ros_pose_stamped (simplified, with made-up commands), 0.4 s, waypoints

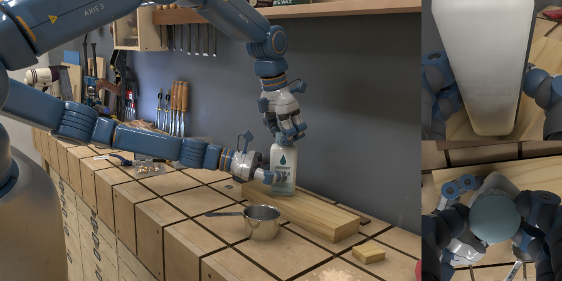R 676 -212 196, 25 -7 -96, -26 -97 0, 32, tips 0 -27 115, 16 27 117, -14 27 116. L 673 -206 94, 58 -80 -16, -81 -59 0, 37, tips 0 29 115, 16 -30 117, -15 -30 117. Camera -39 -761 422, 64 72 -27, 75 -66 0
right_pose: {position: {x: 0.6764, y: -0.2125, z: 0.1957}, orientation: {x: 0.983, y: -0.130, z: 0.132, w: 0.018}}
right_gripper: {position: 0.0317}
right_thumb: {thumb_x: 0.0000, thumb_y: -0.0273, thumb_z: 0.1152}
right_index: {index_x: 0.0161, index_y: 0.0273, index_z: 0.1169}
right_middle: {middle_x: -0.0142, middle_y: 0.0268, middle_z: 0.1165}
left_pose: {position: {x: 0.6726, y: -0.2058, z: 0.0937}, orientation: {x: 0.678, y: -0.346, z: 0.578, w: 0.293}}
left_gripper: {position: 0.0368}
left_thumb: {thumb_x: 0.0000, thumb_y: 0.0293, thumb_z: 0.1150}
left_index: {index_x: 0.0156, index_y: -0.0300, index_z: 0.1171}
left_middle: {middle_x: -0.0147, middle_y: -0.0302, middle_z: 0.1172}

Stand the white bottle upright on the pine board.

right_pose: {position: {x: 0.6784, y: -0.2113, z: 0.1931}, orientation: {x: 0.912, y: -0.390, z: 0.121, w: 0.051}}
right_gripper: {position: 0.0169}
right_thumb: {thumb_x: 0.0000, thumb_y: -0.0088, thumb_z: 0.1058}
right_index: {index_x: 0.0086, index_y: 0.0087, index_z: 0.1078}
right_middle: {middle_x: -0.0102, middle_y: 0.0088, middle_z: 0.1075}
left_pose: {position: {x: 0.6731, y: -0.2060, z: 0.0936}, orientation: {x: 0.679, y: -0.346, z: 0.578, w: 0.293}}
left_gripper: {position: 0.0225}
left_thumb: {thumb_x: 0.0000, thumb_y: 0.0092, thumb_z: 0.1049}
left_index: {index_x: 0.0156, index_y: -0.0114, index_z: 0.1085}
left_middle: {middle_x: -0.0154, middle_y: -0.0113, middle_z: 0.1093}
